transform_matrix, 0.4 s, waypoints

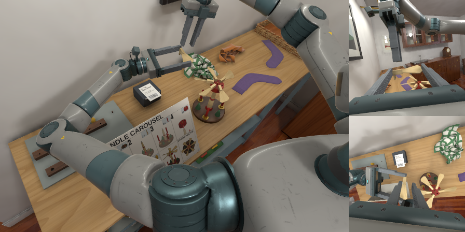R 700 76 416, -4 18 -98, 16 -97 -19, 34. L 667 97 376, 18 -98 9, -98 -18 0, 99. Base. Camera -1 299 885, 57 -17 -80, -18 -98 9
right matrix: 0.986 0.160 -0.039 0.700 0.164 -0.969 0.184 0.076 -0.008 -0.188 -0.982 0.416; gripper: 0.034
left matrix: -0.013 -0.984 0.178 0.667 0.086 -0.179 -0.980 0.097 0.996 0.002 0.087 0.376; gripper: 0.099
base: 0.000 0.000 0.000

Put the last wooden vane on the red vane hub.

right matrix: 0.984 0.176 -0.036 0.703 0.180 -0.964 0.195 0.092 -0.001 -0.198 -0.980 0.379
left matrix: -0.012 -0.984 0.178 0.667 0.084 -0.179 -0.980 0.096 0.996 0.003 0.085 0.375; gripper: 0.095
